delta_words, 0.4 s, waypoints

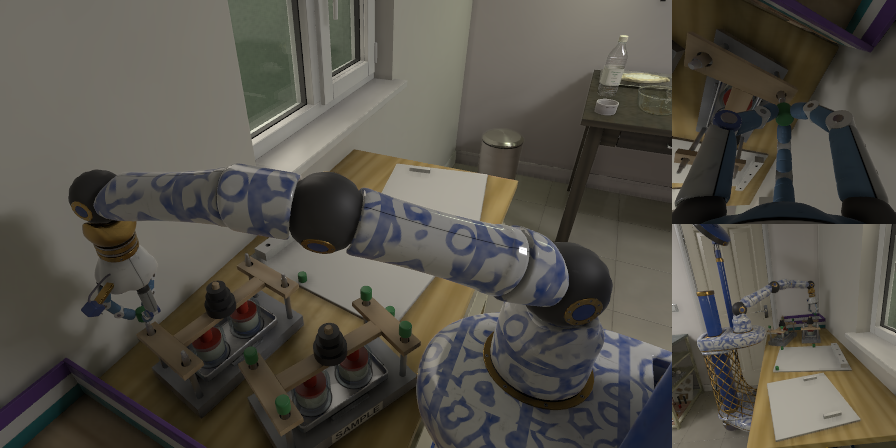R -370 551 543, -11 99 10, -77 -15 62, 17, tips 0 -16 146, 15 8 146, -15 9 146. Base. Camera 744, -3 58 82, 100 5 0

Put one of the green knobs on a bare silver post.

R left 3 down 6 away 2 tipaway 0 close 15t500508496i491495495m510494494 B500500500
